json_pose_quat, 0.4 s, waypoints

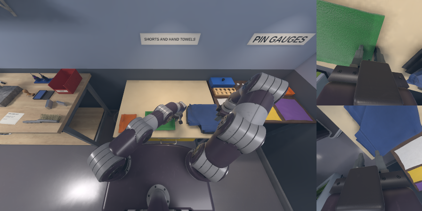R 375 -439 1005, 0 0 -100, 87 -50 0, 35. L 448 -140 816, 0 15 -99, 1 -99 -15, 35. Base. Head 0 56. Camera 13 -2 1699, 56 0 -83, 0 -100 0
{"right": {"position": [0.375, -0.439, 1.005], "rotation": [0.000, -0.865, -0.502, -0.002], "gripper": 0.035}, "left": {"position": [0.448, -0.140, 0.816], "rotation": [0.076, -0.997, -0.003, -0.003], "gripper": 0.035}, "base": [0.000, 0.000, 0.000], "head": [0.002, 0.979]}

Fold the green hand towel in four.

{"right": {"position": [0.376, -0.439, 1.004], "rotation": [0.001, -0.865, -0.502, -0.001]}, "left": {"rotation": [0.076, -0.997, -0.003, -0.002]}}
